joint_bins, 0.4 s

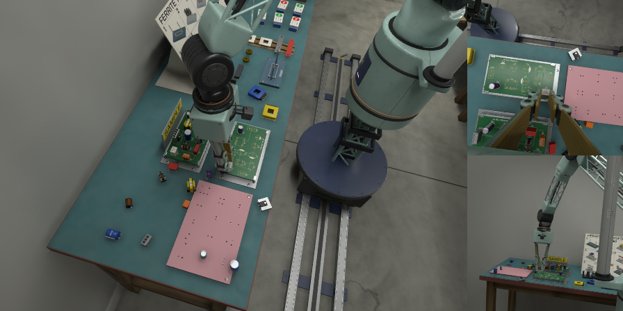R joints -48 50 99 11 37 38, 515 600 47, -16 0 -99, -1 100 0, 20. Torso joints 158. Base. Camera 418 1045 772, 9 -54 -84, -96 -28 7

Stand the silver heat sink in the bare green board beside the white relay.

128 128 128 128 128 128 50 128 128 128 128
